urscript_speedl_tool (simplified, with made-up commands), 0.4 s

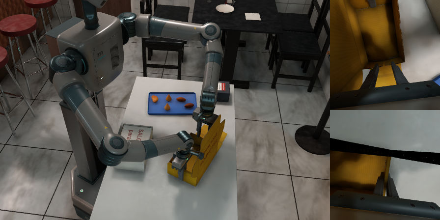R 89 1346 990, 0 100 0, -52 0 -85, 9. L 209 1287 1201, 0 100 0, -84 -1 54, 46. Base. Camera 1371, 0 67 74, 100 0 0

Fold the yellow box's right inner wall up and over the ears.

right: speedl(in_tool([-0.002, 0.001, 0.022, 0.00, 0.00, 0.00]), a=5)
right: rq_move(255)
left: speedl(in_tool([0.000, 0.000, 0.000, 0.00, 0.00, 0.00]), a=5)
left: rq_move(162)
set_base([0.000, 0.000, 0.000])
